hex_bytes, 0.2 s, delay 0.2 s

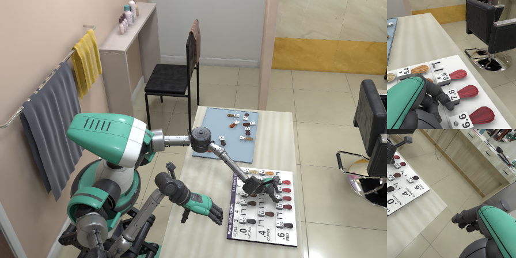R 5 1020 838, 1 100 1, 99 -1 10, 96, tips 15 -12 123, 21 106 124, 4 106 125, -13 107 122, -28 104 102. L 358 1323 1215, 54 84 -9, -19 2 -98, 31, tips 16 -14 124, 15 -76 126, 7 -44 69, -10 -40 61, -22 -40 55. Base. Camera 2191, -1 61 79, 100 2 0

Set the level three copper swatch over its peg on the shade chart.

8008008008008008000008008008008008008008008008008008008008008008007F86DC74878977D8B6AC480A7B08088008008008008008008038038118027FC80F800800800
